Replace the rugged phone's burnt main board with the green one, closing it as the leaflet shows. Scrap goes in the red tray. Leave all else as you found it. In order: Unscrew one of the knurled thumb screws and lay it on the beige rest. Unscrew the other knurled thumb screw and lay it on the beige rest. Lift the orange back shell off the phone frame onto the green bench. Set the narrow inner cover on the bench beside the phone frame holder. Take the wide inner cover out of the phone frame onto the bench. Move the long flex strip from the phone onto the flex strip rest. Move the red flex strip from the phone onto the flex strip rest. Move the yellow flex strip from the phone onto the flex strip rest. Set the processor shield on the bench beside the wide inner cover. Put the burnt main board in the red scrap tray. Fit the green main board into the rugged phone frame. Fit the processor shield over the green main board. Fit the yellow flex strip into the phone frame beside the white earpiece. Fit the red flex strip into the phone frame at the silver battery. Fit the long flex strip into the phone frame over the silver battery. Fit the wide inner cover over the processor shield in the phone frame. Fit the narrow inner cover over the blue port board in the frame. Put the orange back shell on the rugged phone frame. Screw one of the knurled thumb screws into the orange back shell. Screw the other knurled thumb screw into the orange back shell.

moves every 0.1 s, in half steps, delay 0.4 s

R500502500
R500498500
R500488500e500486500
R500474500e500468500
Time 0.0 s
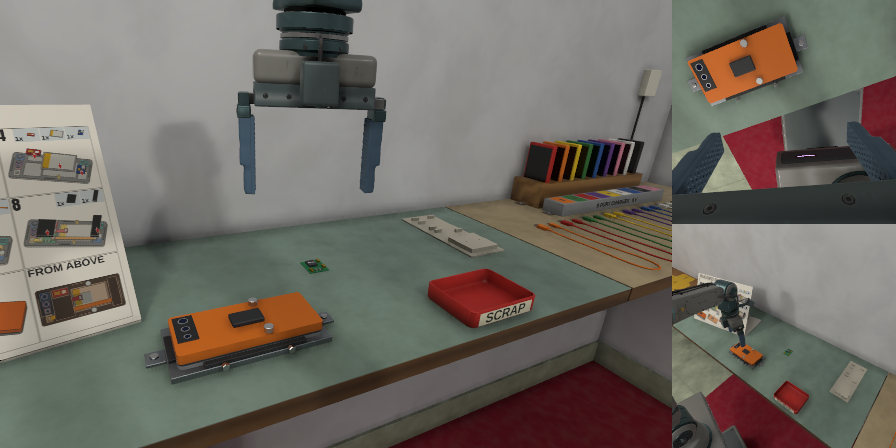C520 R493530354499600500598500521110e549461287

R500460500e500456500
R500450500e501456498
R500450500e501458498
R500456500e501458498
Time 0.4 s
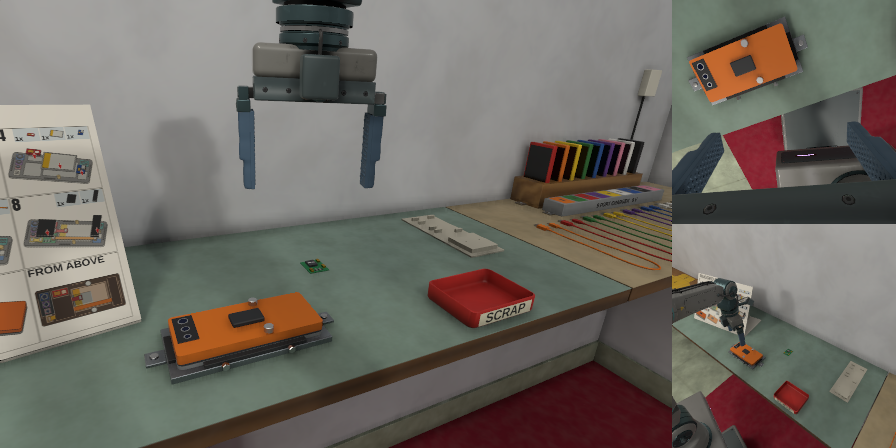C520 R493527354499600500598500521110e549458287

R502458501e500458500
R502460501e500458500
R501462498e500458500
R500462500e501458498
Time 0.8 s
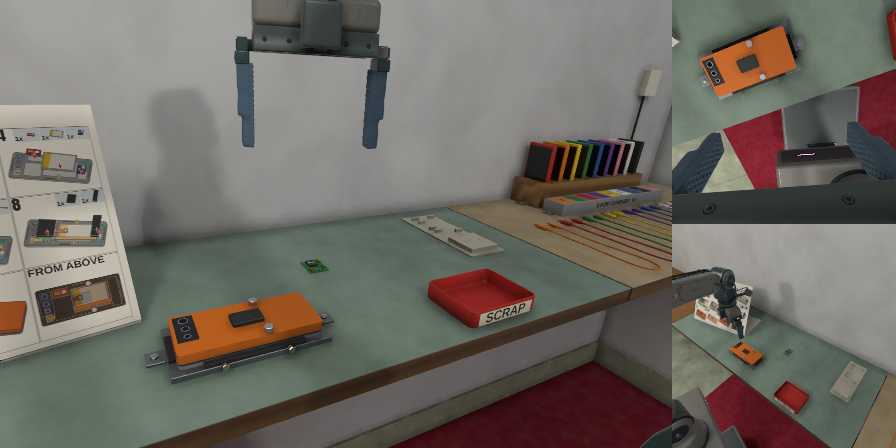C520 R493516354499600501598501521110e550448287

R500462500e500458500
R500462500e500458500
R500464500e500458500
R500470500e500458500
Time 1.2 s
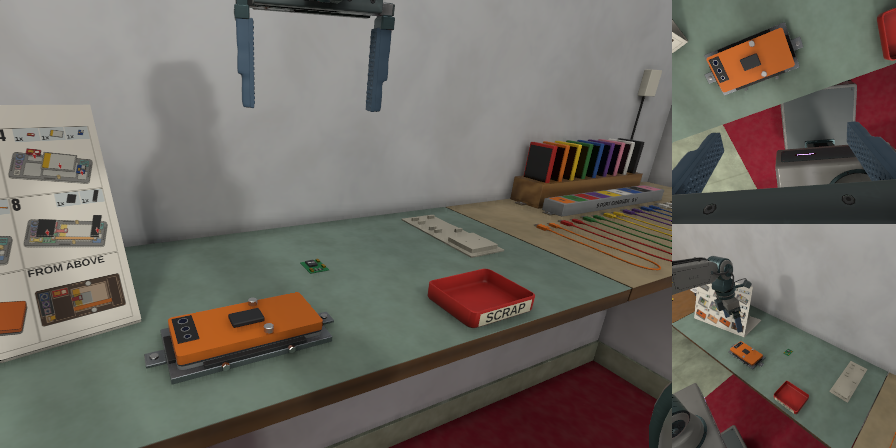C520 R493507354499600500598500521110e550440287

R500482500e500468500
hold
hold
hold
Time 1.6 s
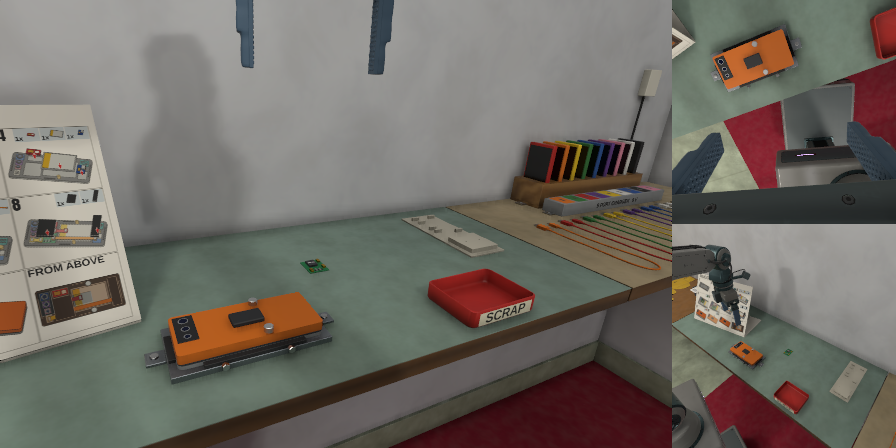C520 R493499354499600500598500521110e550431287

hold
B500500499
B500500491
B500500474
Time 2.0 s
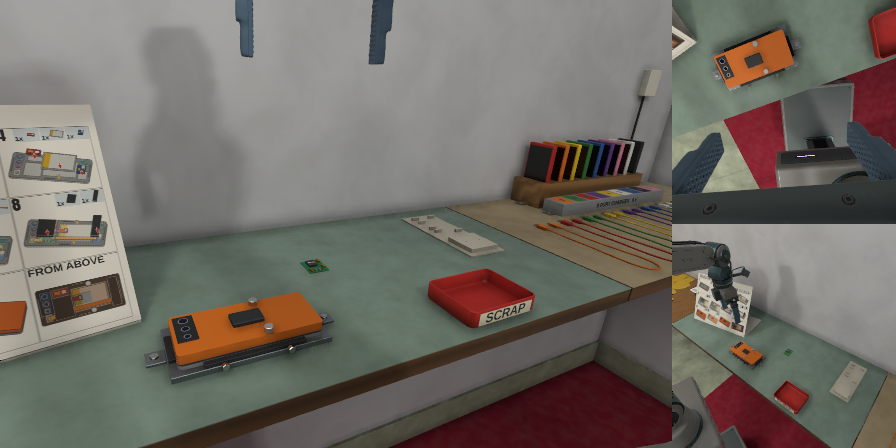C520 R493499354499600500598500521110e549429287

B500500455
R503502502 B500500442
B500500439
B500500444
B500500456
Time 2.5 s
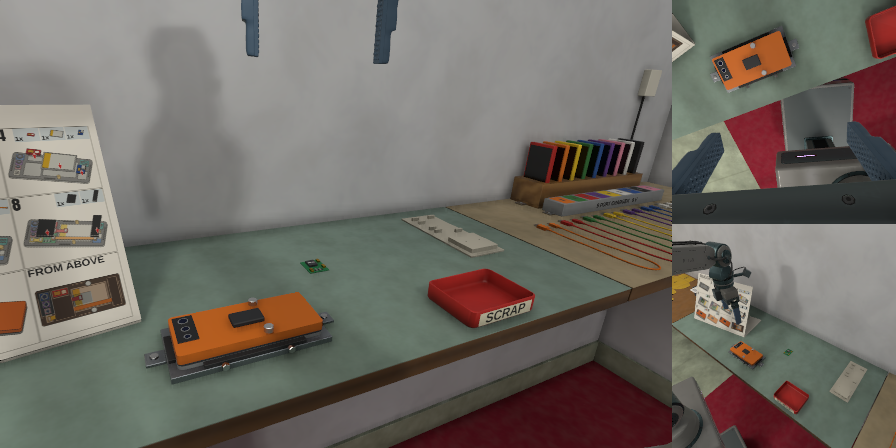C520 R497499357500600501599500516110e551429288

B500500475
R498502499 B504500493
R496502498 B516500502
R497502501 B532500503
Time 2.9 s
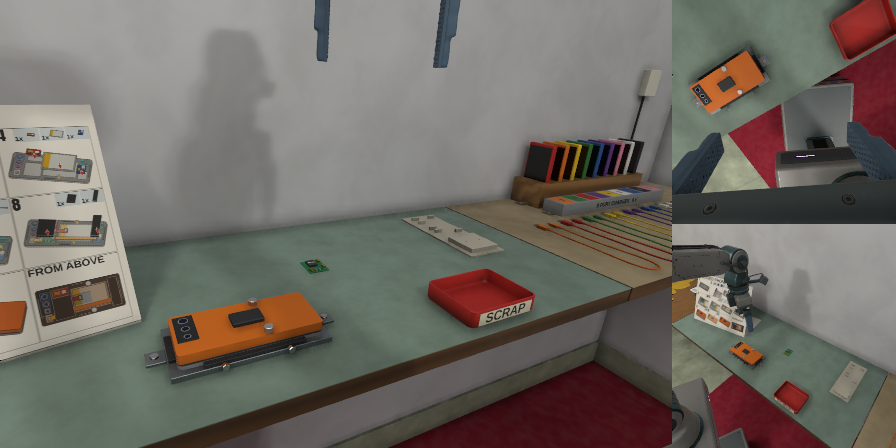C520 R514499366499600501600501500110e554429289

B546500501
B553500501
B553500500
B546500500
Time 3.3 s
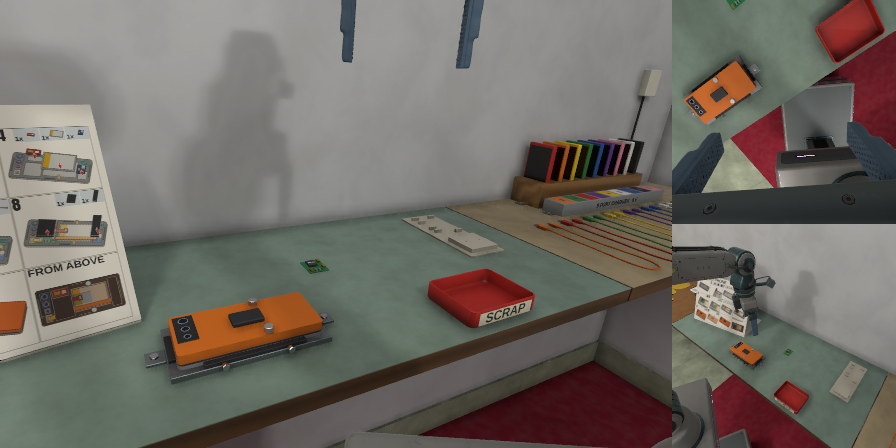C520 R516498370499600501600501497110e555429295

B532500500
B514500500
R501500494
hold
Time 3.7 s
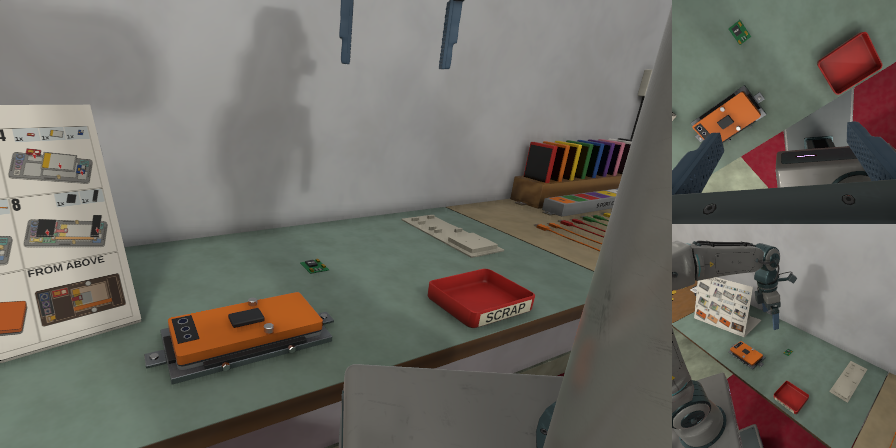C520 R516499393500600500600500497110e555429317

hold
hold
hold
hold
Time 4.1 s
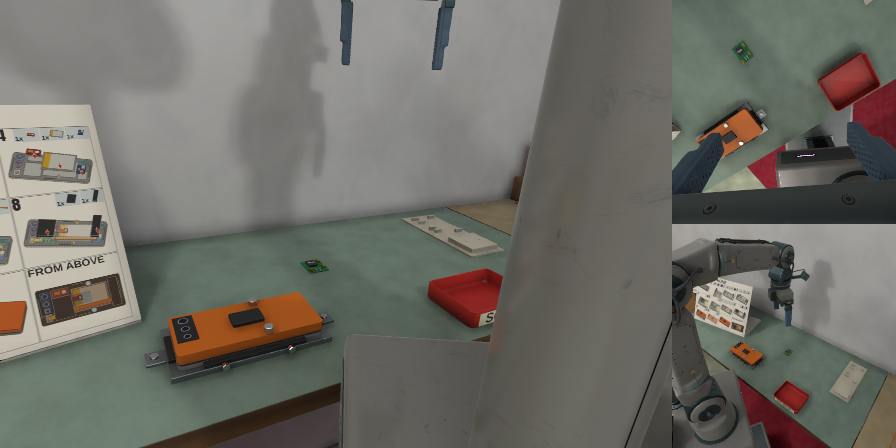C520 R517498398500600501600500497110e555429320

hold
R486502483500510500500
R467504461500522500460
R445514436500546500460
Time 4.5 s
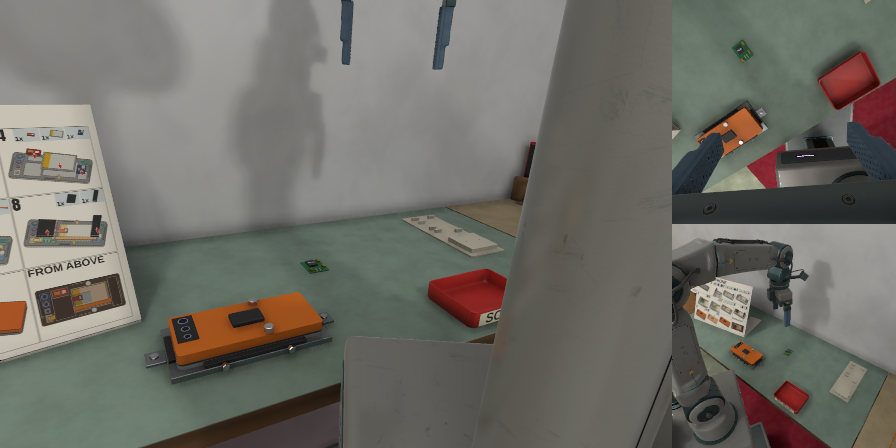C520 R517499398500600501600500497110e555429320

R430528421500572500460
R423548411500590500460
R423564411500598500460
R429580418500598500478
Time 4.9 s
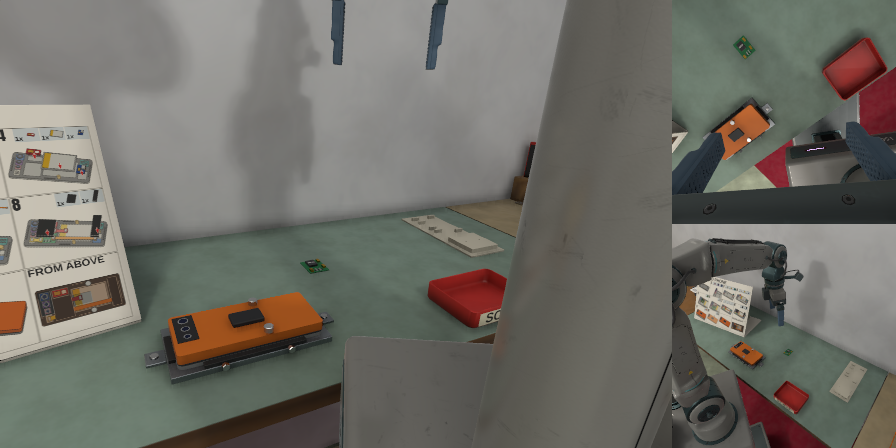C520 R510500391500600501598501480077e556429316

R436594428500592500500
R446608439500584500500
R455618448499574502500
R464626458499560502500
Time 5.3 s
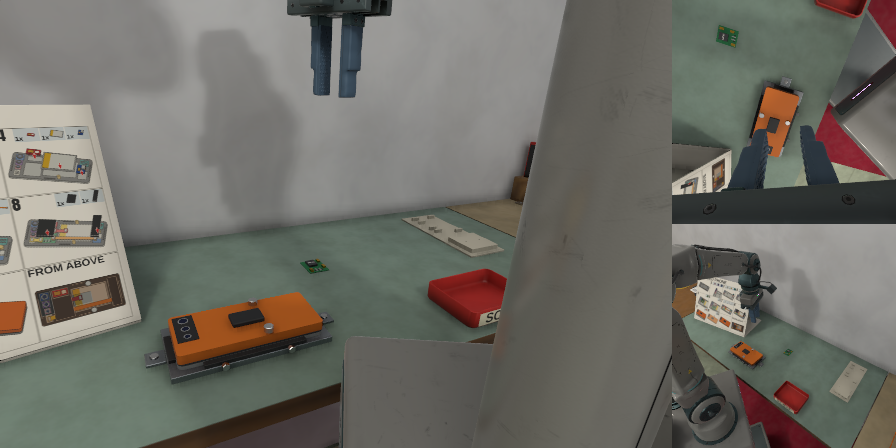C520 R495512372500600501564500423016e555429314

R473630468500548500500
R482626481500532500500
R490614489502518501500
R496588494502508501500
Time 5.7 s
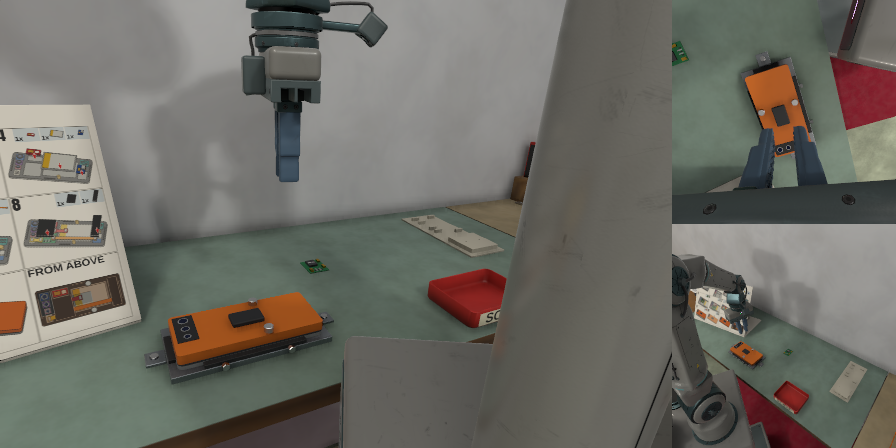C520 R485536361500600500515500401016e548430324

R499562497
R500532500
R500512500
hold
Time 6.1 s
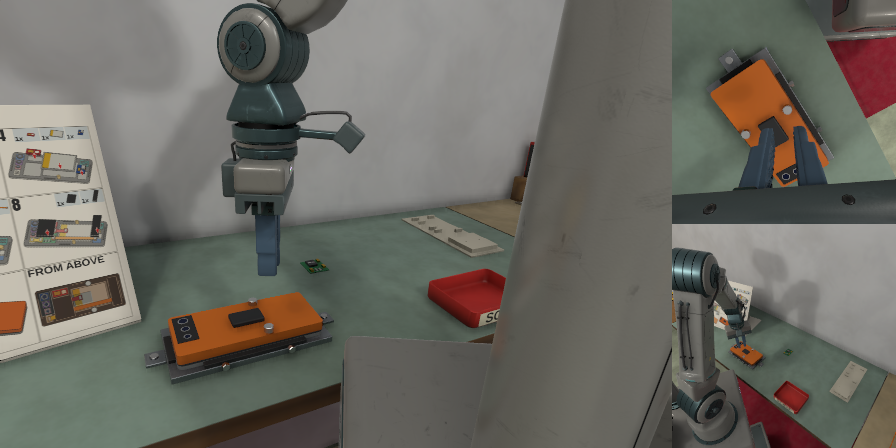C520 R482559357501600500499500400016e537435340

hold
hold
hold
R502526496e484504497
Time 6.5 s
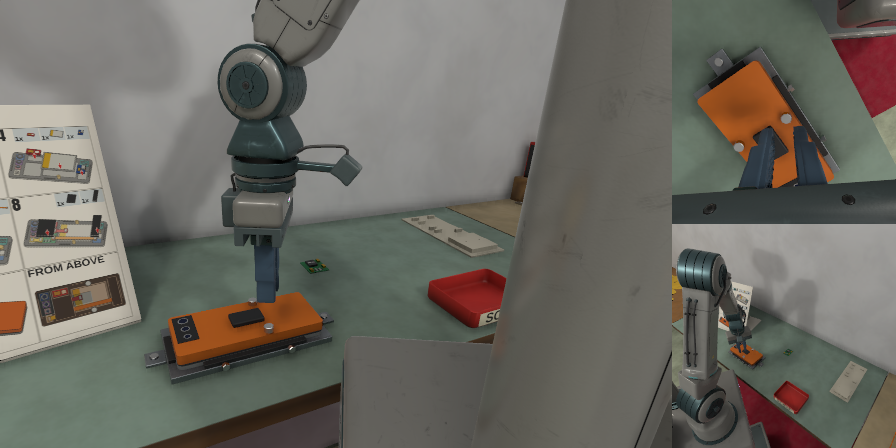C520 R482563357500600500499500400016e534437342

R502550495e462512501
R502556496e457516503
R501544498e465512500
R503528499e477506497
R500516500e489502495
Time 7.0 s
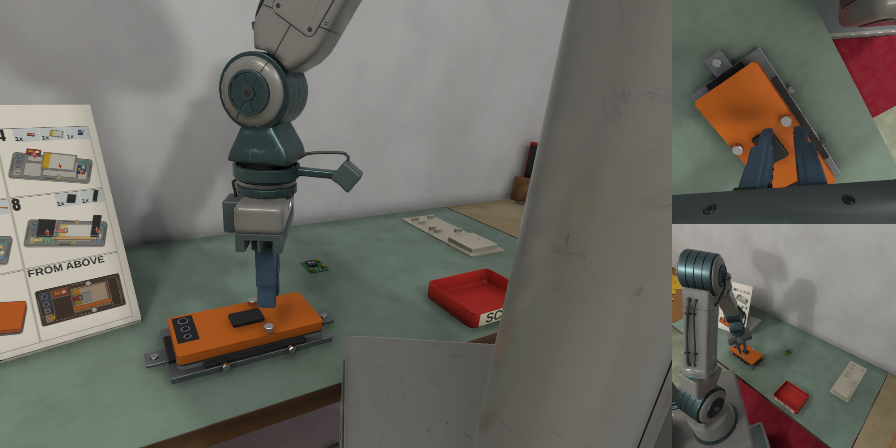C520 R483568357500600500499500400016e530438342

Re497500492
R500504500
hold
hold
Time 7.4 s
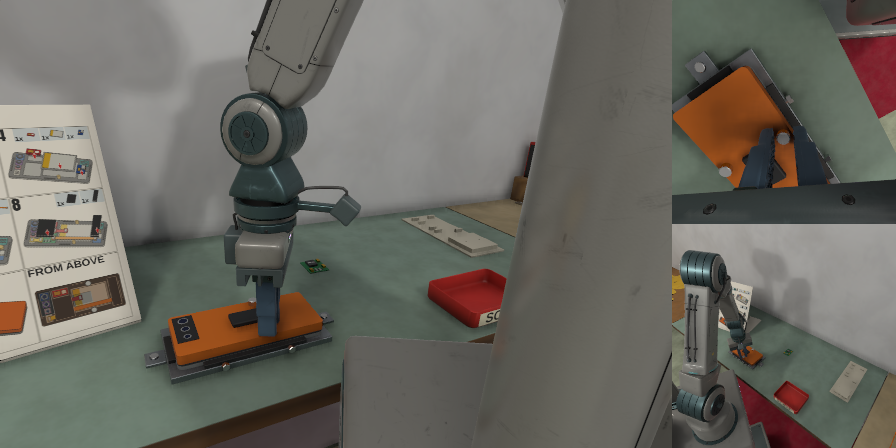C520 R483574357500600500499500400016e524441343

R500502500500500500484
hold
hold
hold
hold
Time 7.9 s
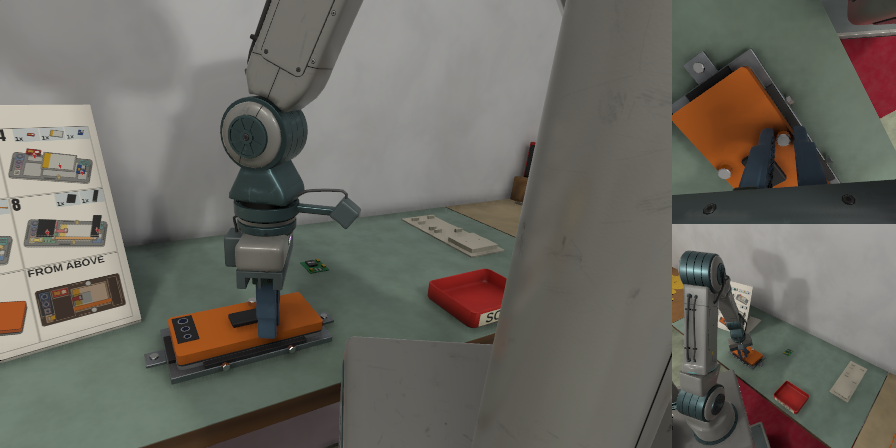C520 R483574357500600500499500400016e523441342

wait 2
R500502500499452502500e503496497
R500502500497402501500
R500504500498378499500
R500504500498376499500
R500504500498376499500
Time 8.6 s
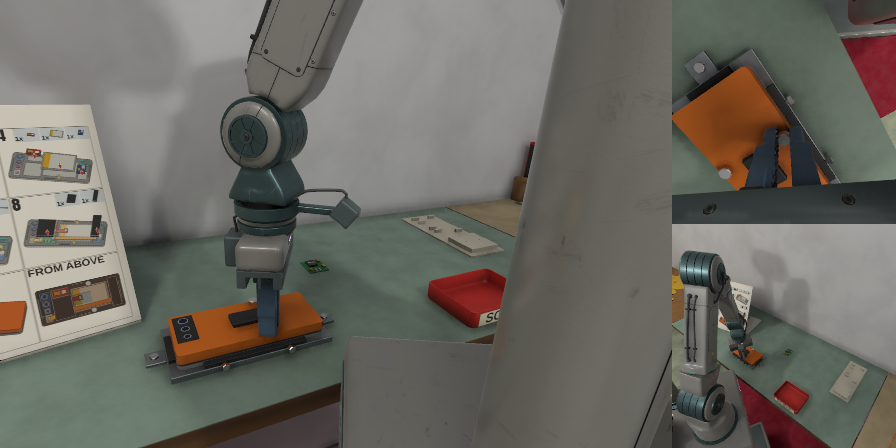C520 R483574357500600500502500400010e523441342

R500504500498378499500
R500504500498378499500e527508538
R500504500498378499500
R500504500498378499500
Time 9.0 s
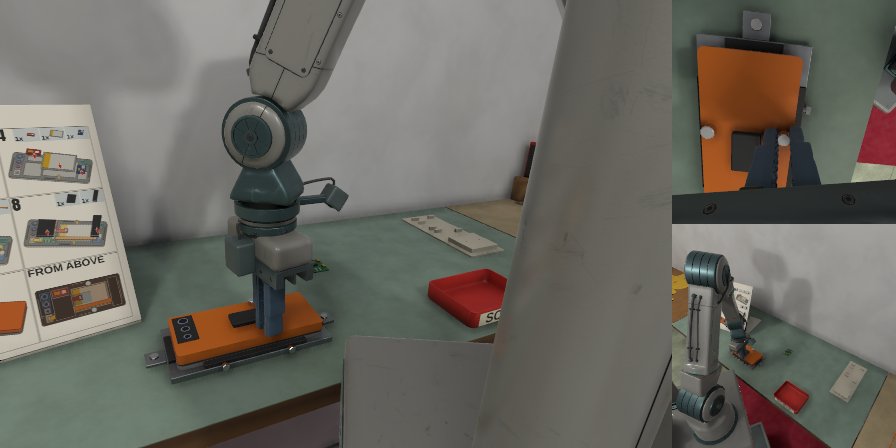C520 R483574357500600500578500437010e526441347

R500504500499378497500
R502504501499376497500
R502504501499376497500e527518547
R502504501499378497500
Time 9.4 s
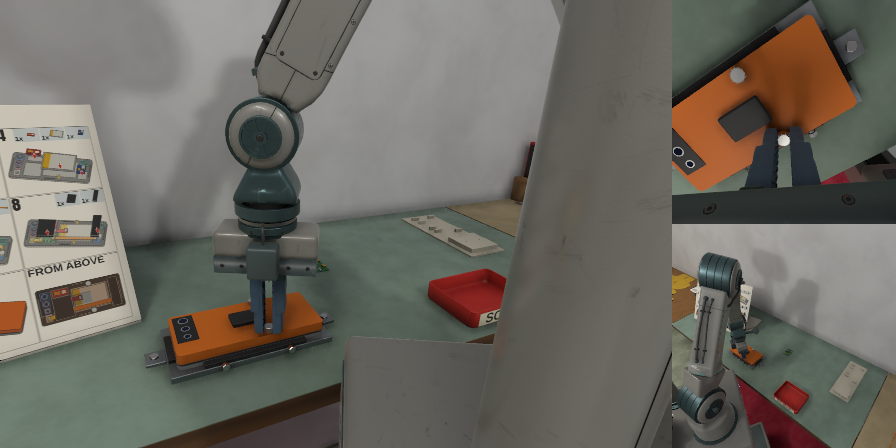C520 R482574357499600500598501522010e531443355

R502504501498378499500
R502504501498378499500
R502504501500378500500e527528547
R502506501500378500500
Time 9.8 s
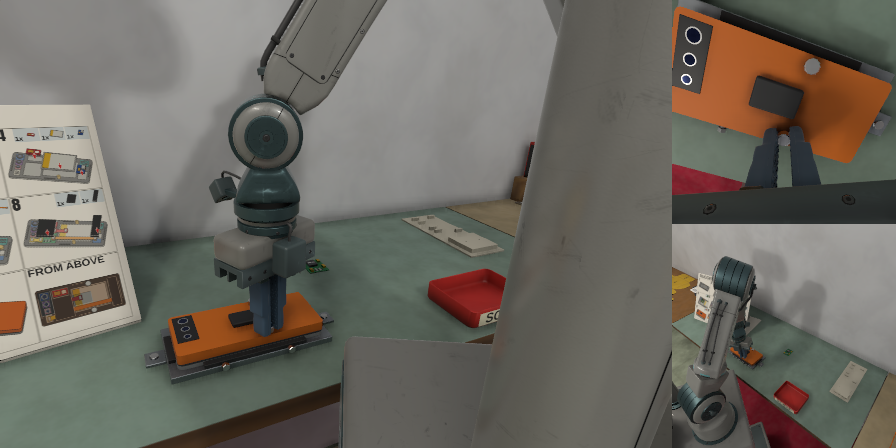C520 R482574357500600500544500590010e536447364

R502506501498376499500
R502506501499376497500e525538546
R502506501500378500500
R502506501498378499500
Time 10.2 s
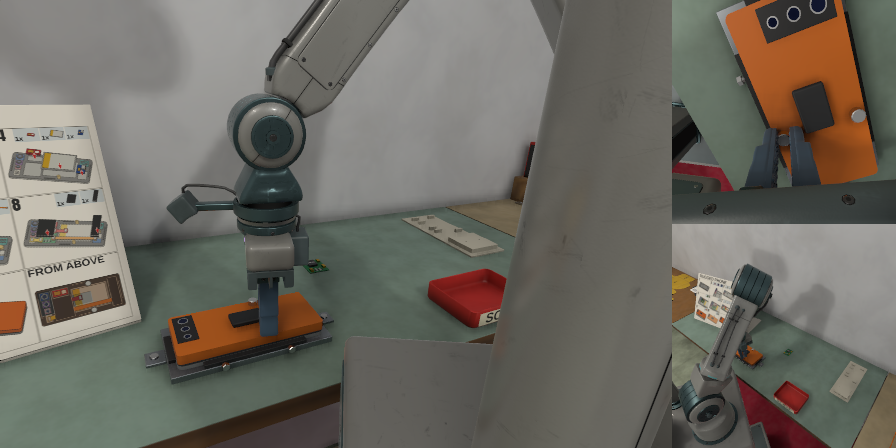C520 R482574357500600500457500590010e541453374

R499506502498380499500e521544542
R499506502499394497500
R499506502498414499500
R499506502500448500500
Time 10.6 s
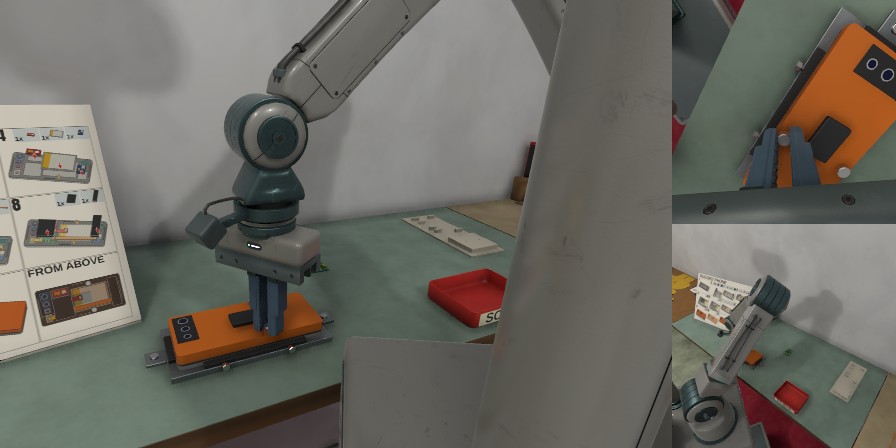C520 R483574357499600500403499523010e546461383

hold
hold
hold
hold
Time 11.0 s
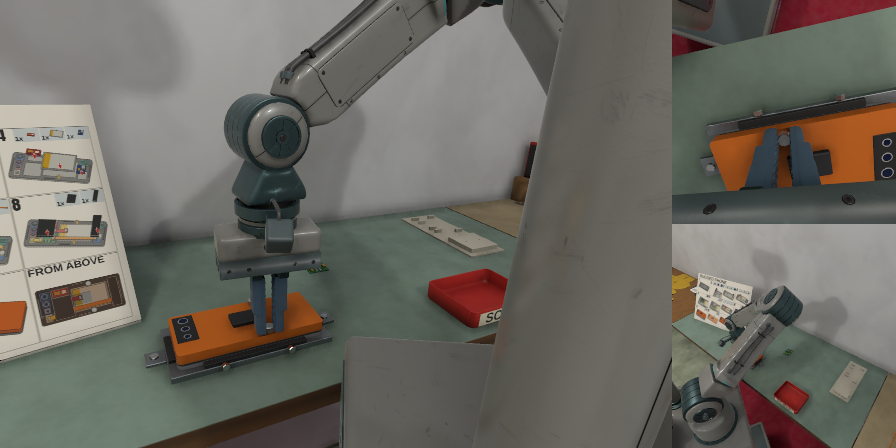C520 R483574357500600500411499454010e549467389

R499506502501502498510
R499506502500502500506
R500506500
hold
R501502498501508498500
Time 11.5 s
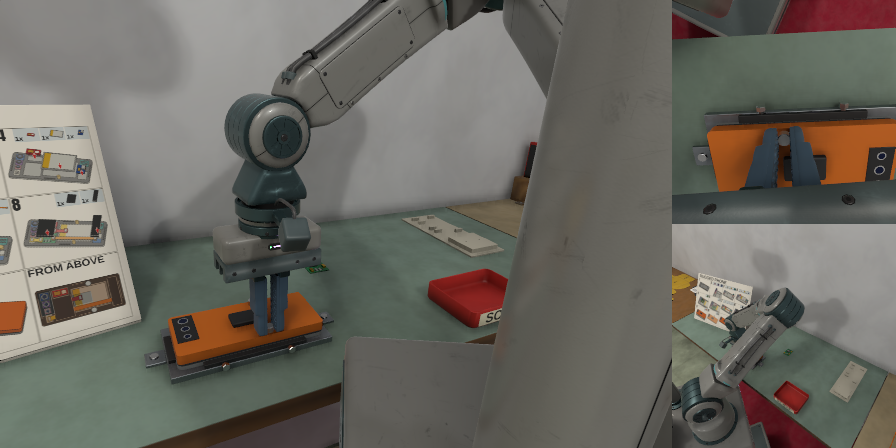C520 R483574357500600500413500451018e548468389

R500498500501550498500e497482488
R500494500502596501500
R501494498502618501500
R501498498502622501500
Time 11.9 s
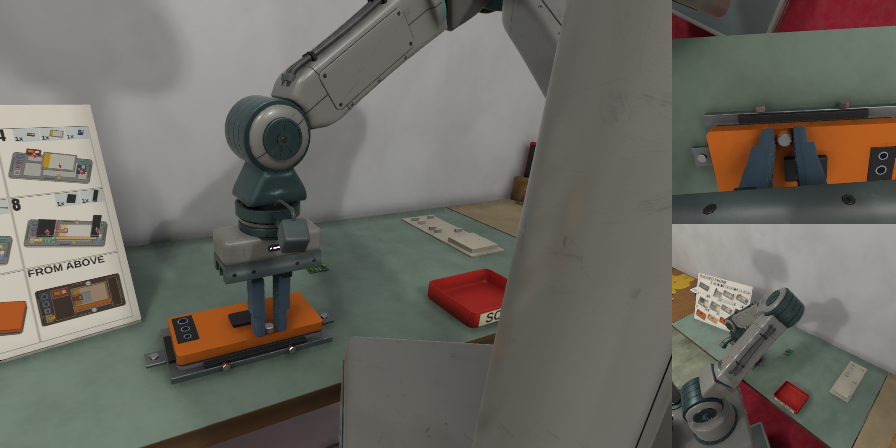C520 R483574357500600500412500453016e548467389

R500502500500624500500e484458456
R502502501500624500500
R499502502502622501500
R499502502502622501500e480462452
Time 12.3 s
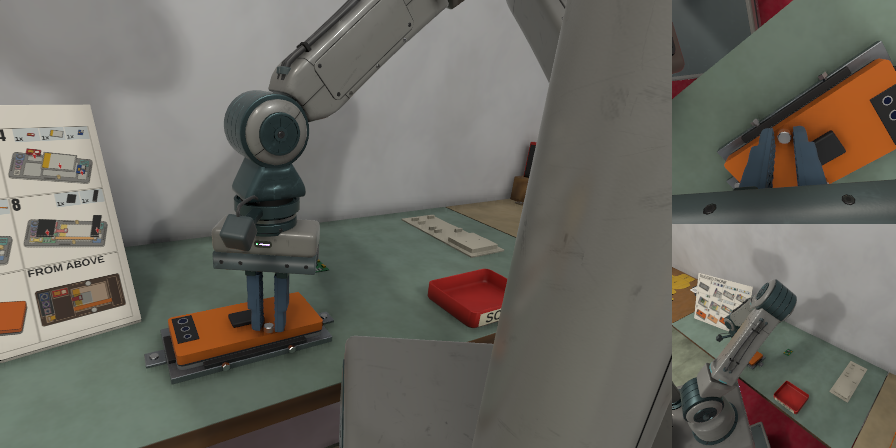C520 R483573357500600500404500528016e545459381

R500502500502624501500
R502502501500624500500
R502500501501622498500
R502500501503622499500e483476455
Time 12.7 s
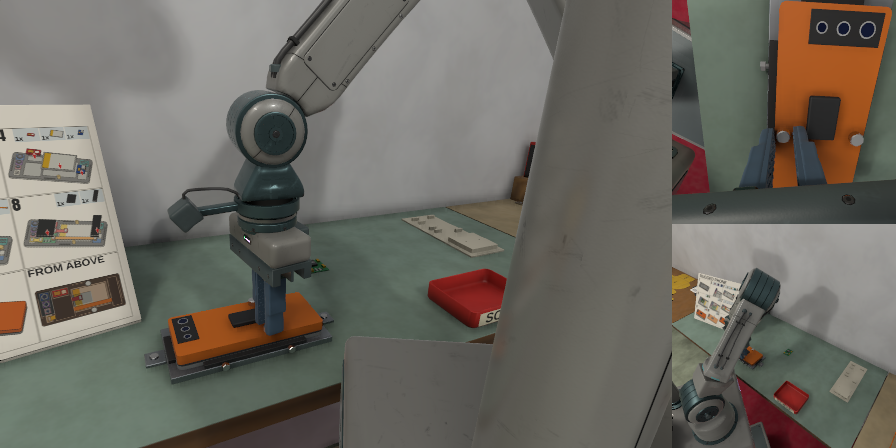C520 R482573357500600500461500592016e540451371

R500502500502624501500
R501504498502624501500
R500502500500622500500
R500502500500622500500
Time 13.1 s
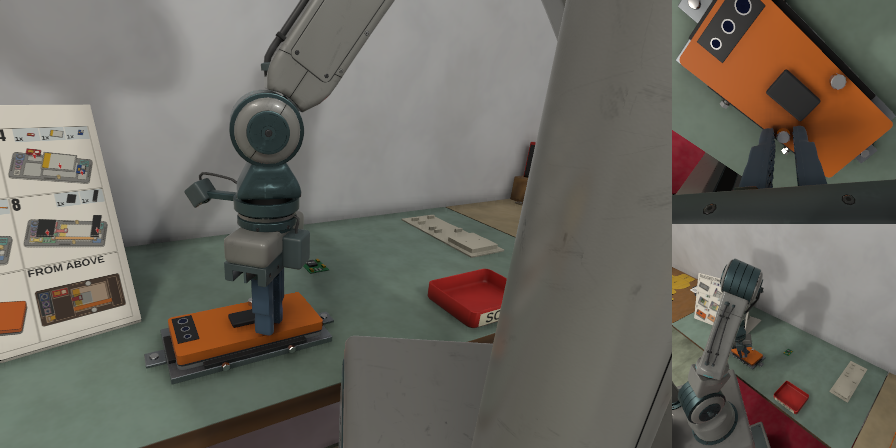C520 R483573357500600500548500588016e535446362

R500502500502622501500
R501502498502622501500
R501502498502622501500
R502502501500622500500e490492469
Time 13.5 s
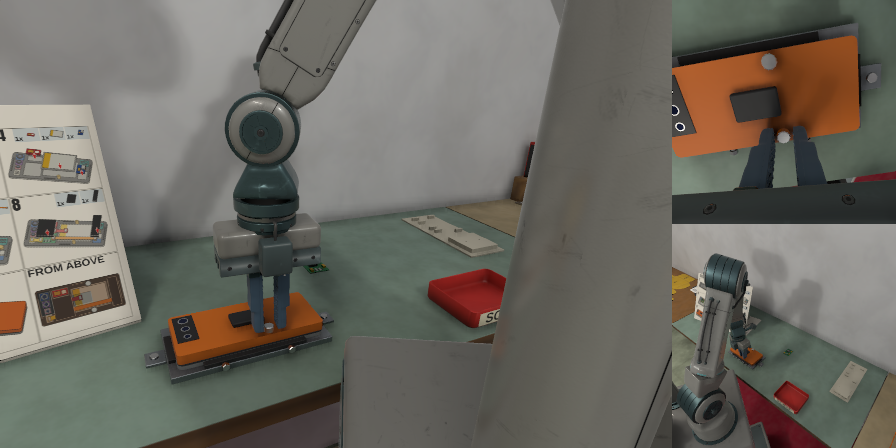C520 R483573357500600499599500517016e531442353

R500502500500622500500
R500502500502618501500
R498506499503606499500
R500510500500588500500
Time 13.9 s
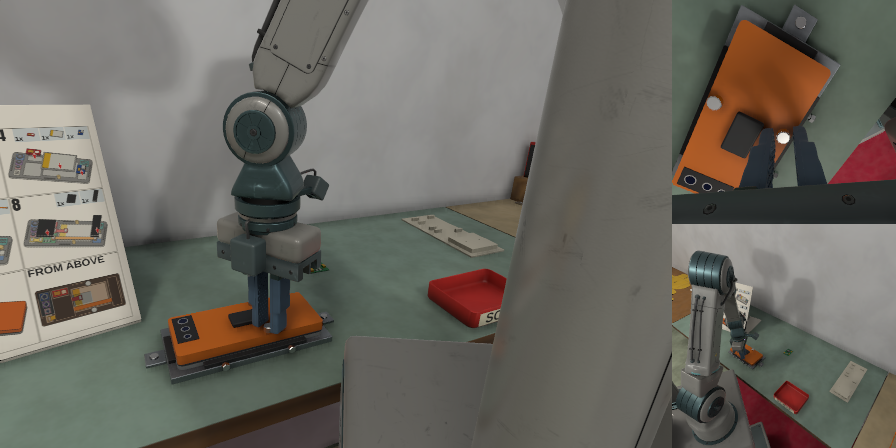C520 R483573357500600500575500434016e527441346

R500510500500552500500
R502504501500520500491
hold
R500502500
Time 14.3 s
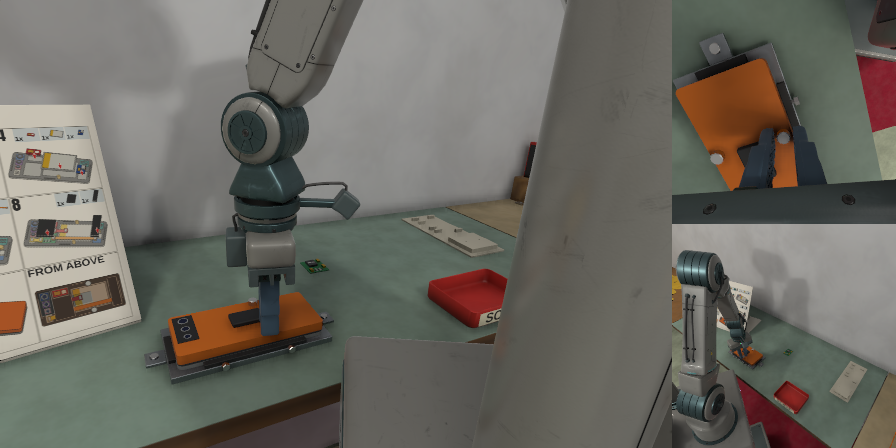C520 R482574357500600500507500400016e523440340

hold
hold
hold
hold
hold
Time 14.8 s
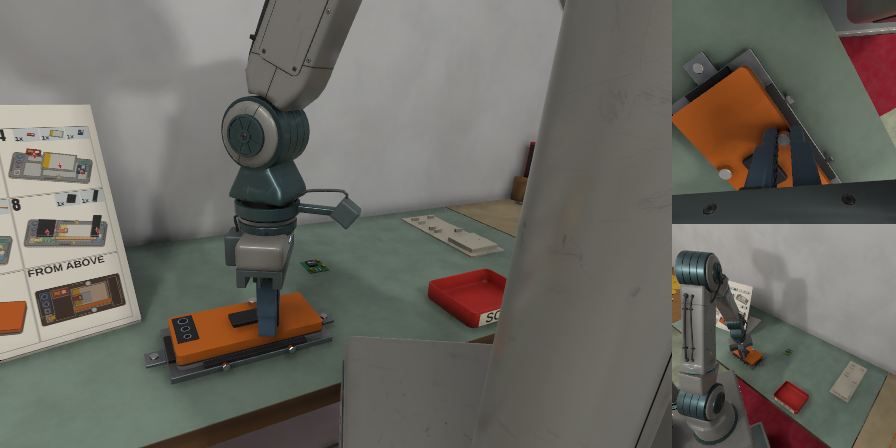C520 R483574357500600500498500400011e522440340

R501504498
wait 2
R501504498500450500500
R501504498500400500500
R501504498498378499500
R501504498498376499500
R501504498498374499500e523504536
R501504498498376499500
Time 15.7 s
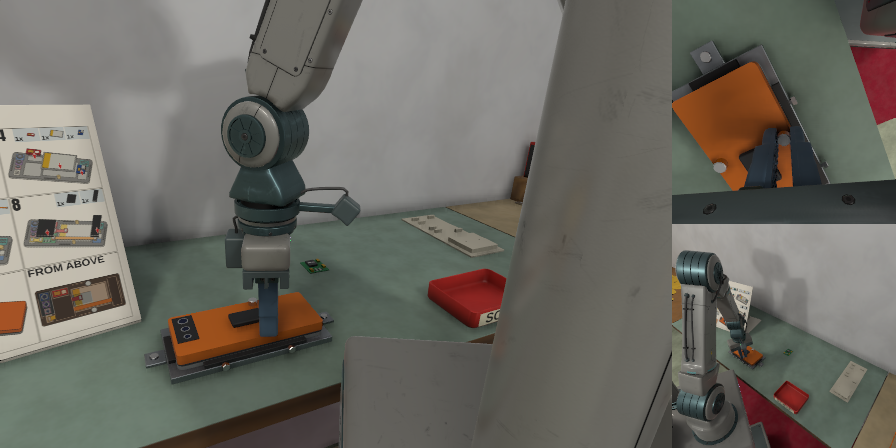C520 R483574357500600500532500405011e523441342

R501504498498376499500
R501504498498376499500
R501504498498378499500
R503506499498378499500e526514544
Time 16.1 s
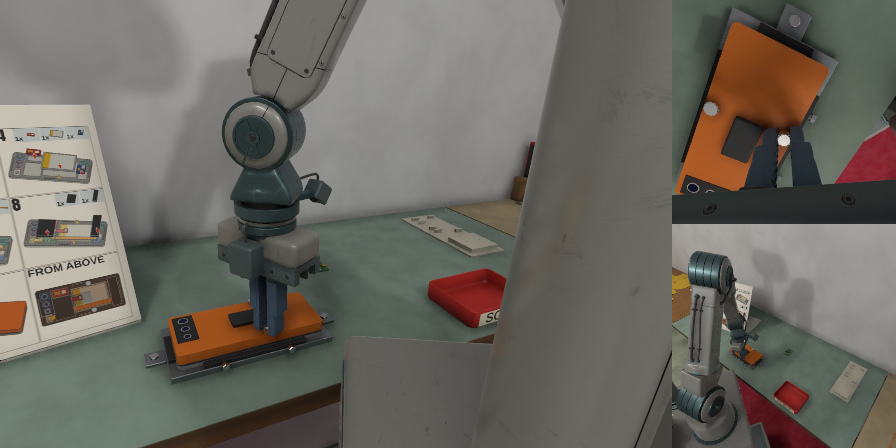C520 R482574357500600500594500466011e527442349

R502506501499378497500
R502506501499376497500
R502506501499376497500
R500506500498378499500e528524550
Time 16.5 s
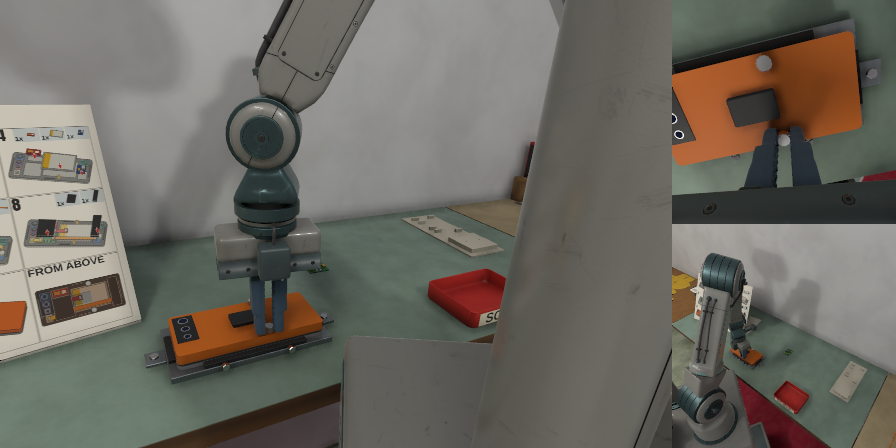C520 R482574357499600501585500553011e531444356

R500506500498378499500
R500506500498378499500
R502506501498378499500
R502506501498376499500e528536550
